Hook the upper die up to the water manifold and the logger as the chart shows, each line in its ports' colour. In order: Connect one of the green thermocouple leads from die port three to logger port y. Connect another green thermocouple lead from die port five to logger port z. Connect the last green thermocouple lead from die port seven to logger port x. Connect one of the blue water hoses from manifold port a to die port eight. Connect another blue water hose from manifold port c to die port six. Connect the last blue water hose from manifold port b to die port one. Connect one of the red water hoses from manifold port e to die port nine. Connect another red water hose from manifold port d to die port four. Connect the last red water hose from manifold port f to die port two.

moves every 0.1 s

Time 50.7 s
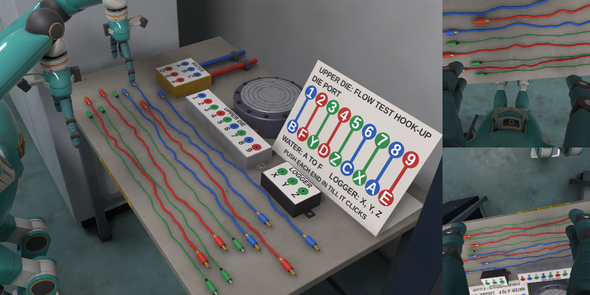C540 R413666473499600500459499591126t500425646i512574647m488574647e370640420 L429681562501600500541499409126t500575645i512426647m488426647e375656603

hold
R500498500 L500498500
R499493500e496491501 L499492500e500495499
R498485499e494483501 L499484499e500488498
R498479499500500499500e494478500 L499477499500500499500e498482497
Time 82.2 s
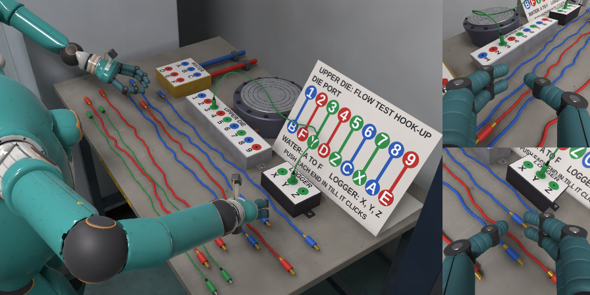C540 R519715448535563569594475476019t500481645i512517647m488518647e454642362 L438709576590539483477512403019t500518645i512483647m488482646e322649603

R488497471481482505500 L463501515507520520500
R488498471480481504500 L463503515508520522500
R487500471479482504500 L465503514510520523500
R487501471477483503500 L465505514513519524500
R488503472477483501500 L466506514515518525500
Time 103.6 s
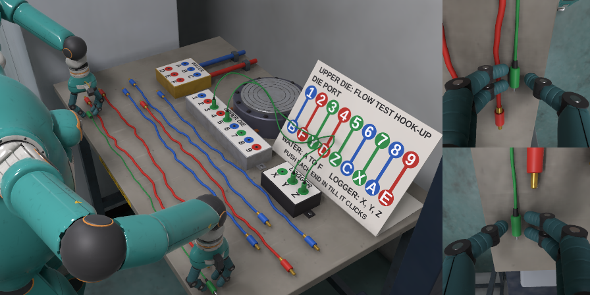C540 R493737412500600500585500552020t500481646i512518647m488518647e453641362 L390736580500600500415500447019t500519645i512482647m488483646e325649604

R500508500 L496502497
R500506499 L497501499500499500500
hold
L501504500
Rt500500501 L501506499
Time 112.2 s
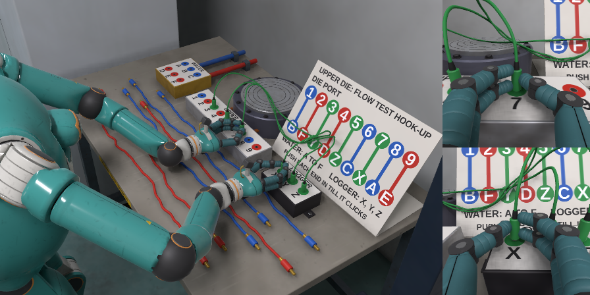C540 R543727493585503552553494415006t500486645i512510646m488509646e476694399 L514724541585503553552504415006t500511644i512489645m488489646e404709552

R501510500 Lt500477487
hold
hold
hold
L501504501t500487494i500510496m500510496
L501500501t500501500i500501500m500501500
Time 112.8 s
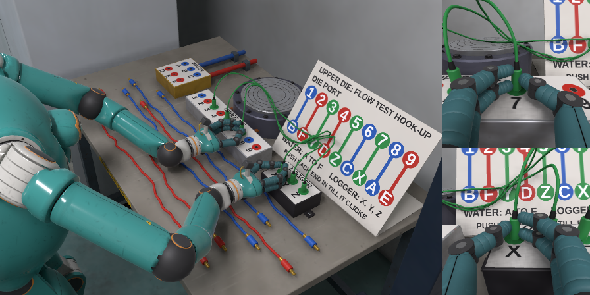C540 R543727493585502553553494415006t500486645i512510646m488509646e476694399 L514724540585503553552504415006t500512644i512489645m488489646e404709552

L501500501t500502500i500499500m500499500
L501499501i500498500m500498500
L502498501
L503496501
hold
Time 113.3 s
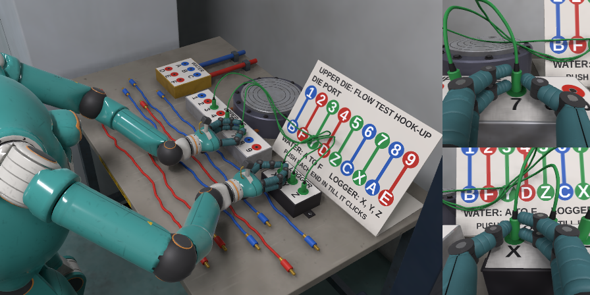C540 R543727493585502553553494415006t500486645i512510646m488509646e476694399 L514723541585504553552504415011t500514644i512487646m488486646e404709553

L501499501
hold
hold
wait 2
L501502501
L502503501
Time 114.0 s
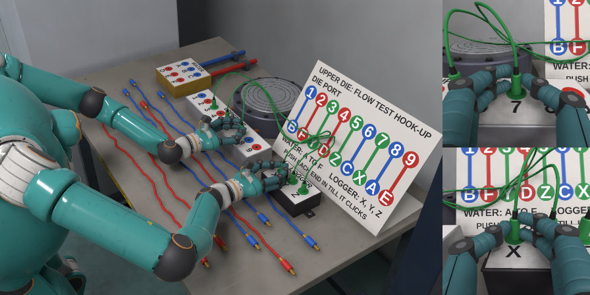C540 R543727493585503553553494415006t500486645i512510646m488509646e476694399 L514723541585504553552504415011t500514644i512487646m488486646e404709553

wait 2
Lt500499500
Lt500499499m500501499
Lt500503501i500503501m500504500
Lm500501500
Lt500503502m500499501
Lt500502501i500505500
Lt500496499i500504499m500504499
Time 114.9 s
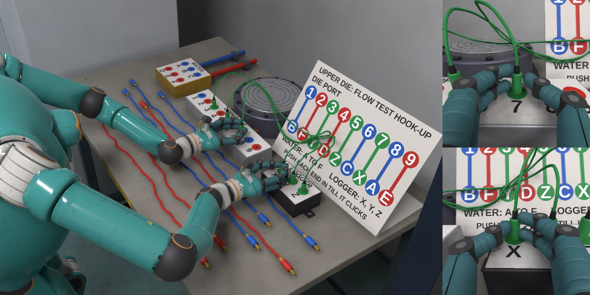C540 R543727493585503553553494415006t500486645i512510646m488509646e476694399 L514723541585504553553504415013t500518645i512489647m488486647e404709553

Lt500485493i500512495m500513495
Lt500475487i500518490m500520490
Lt500480490i500516492m500516493
L501502500t500482492i500514493m500514494
L501505499
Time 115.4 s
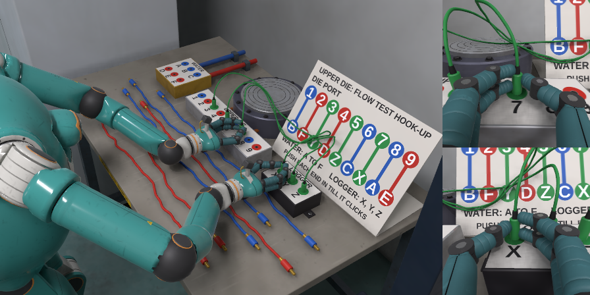C540 R543727493585503553553494415006t500486645i512510646m488509646e476694399 L514723541585504553553504415007t500514644i512491646m488489646e404709553

L501507499
L501509500t500480490i500516492m500517492
L501511500t500478488i500518491m500519491
L501512500t500475487i500521490m500521490
hold
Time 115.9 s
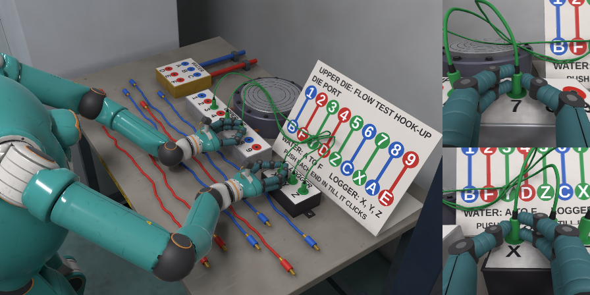C540 R543727493585502553553494415006t500486645i512510646m488509646e476694399 L514724541585502553553504415006t500513644i512491646m488489646e404709552

L501512500
Lt500476487
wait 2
R501502500 L501505501
R500498500 L501500501
R501498500 L501499501
hold
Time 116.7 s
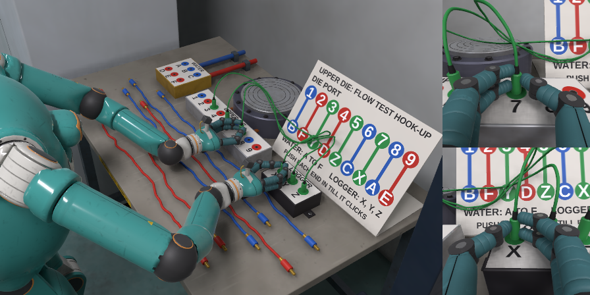C540 R543727493585504553553494415006t500486645i512509646m488510646e476693398 L514723541585504553552504415006t500513644i512491646m488489646e404709553

R500502499 L501503500
R500505500 L501506500
hold
R500505500t500521490i500483492m500485493
Rt500518491i500485493m500487494 L501506500
Rt500520490i500483492m500485493
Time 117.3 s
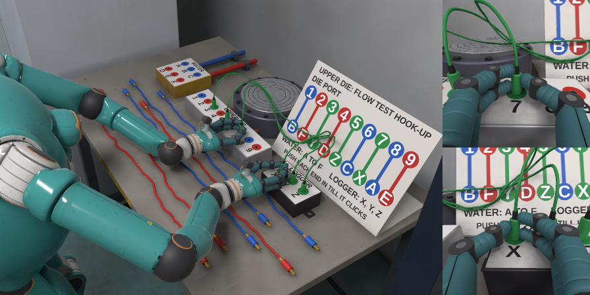C540 R543727493585503553553494415006t500486645i512510646m488510646e476694398 L514723541585503553553504415006t500513644i512491646m488489646e404709552

Rt500517492i500486494m500488494
R500502500t500506498i500495498m500496498 L501503500t500483491i500514493m500515493
R500500500t500499500i500501500m500501500 L500500500t500496498i500501498m500502498e501497503
R498499498t500498500i500502500m500502500 L495496497t500506501i500491500m500493500e499498506
R495498496t500497500i500503500m500503500 L489492494t500508502i500490501m500492501e496501508
R491498493t500496500i500504500m500504500 L481486493t500508502i500490501m500492501e492503511
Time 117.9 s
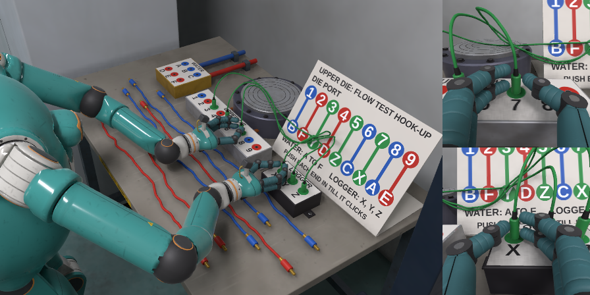C540 R541726492585504553553494415012t500483645i512512646m488512646e476693397 L511721539585504552552504415018t500518645i512483646m488483646e403709554

R488498491t500496500i500506500m500506500 L475484495t500504501i500495501m500496501e489503514
R487497490t500498500i500506500m500506500 L469482500500501500500i500499500m500499500e484503522
R487497488499498501500 L464483506501503499500e478502531
R486497486496494502500 L460485514503508499500e468499543
R486495485494490503500 L459487520504514499500e457492553
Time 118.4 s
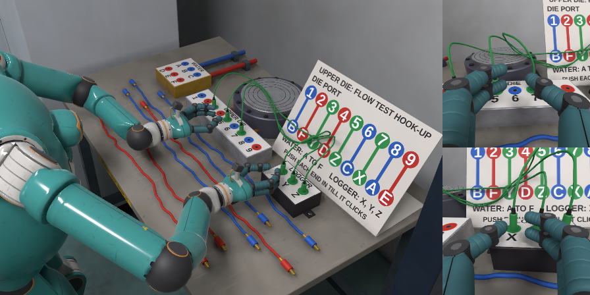C540 R534723486582507557558492419021t500480645i512519646m488519646e474688389 L493711542589502545545506411023t500521645i512481647m488481647e393710569

R486495485490486504500 L458491526506518499500e447483560
R487496485487483504500 L459494529507521500500e440472560
R488496484485482505500 L460497531507523502500e435461556
R489495483484481505500 L461498533507523505500
R490494481484480505500 L462499535508523509500
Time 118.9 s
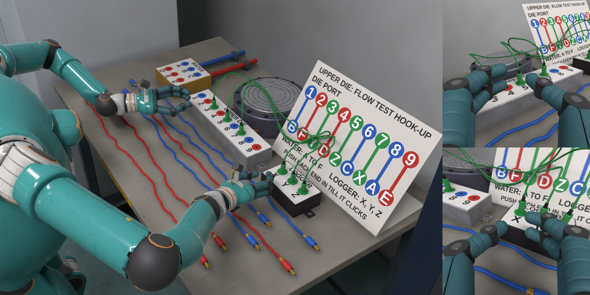C540 R527720478559530575581482444021t500480645i512519646m488519646e471668376 L471708557600503508507518402023t500520645i512481647m488481647e361693599

R491494480483479506500 L463500536509523512500
R494493479482480506500 L464501537510522515500
R495493479482480505500 L464502538510520518500
R497493478482480505500e494483496 L464501539510518520500
R498494476482481504500 L464501539511517521500
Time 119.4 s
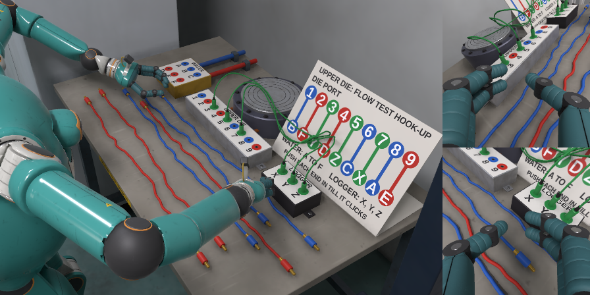C540 R523716467526559577596480483021t500480645i512519646m488519646e466652370 L452709577591534476465531412023t500520645i512481647m488481647e332663606

R498495475480481503500 L465502539511517522500e477468495
R498496477479481501500 L465505539511516523500e486477495
R499498478477482500500 L464506539511514525500
R499497478476483499500 L466503538513513525500
R498504477474484499500 L466509536515512528500
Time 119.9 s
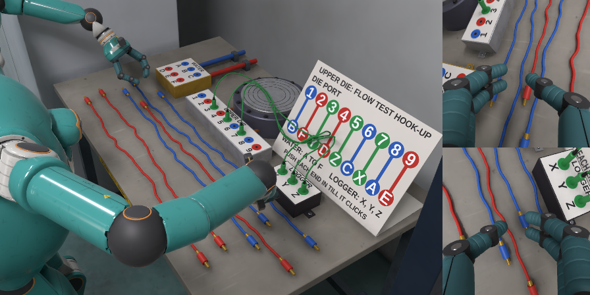C540 R521715454503585552596483523021t500480645i512519646m488519646e467648373 L432712596559574467431525432023t500520645i512481647m488481647e326649604

R499503479474485498500 L468509535516510529500
R500504482474487497500 L473509532517508528500
R499505486475488496500 L477509528518507527500
R500505489478489496500 L482508523518505525500
R500505492481491497500 L487507518517504522500
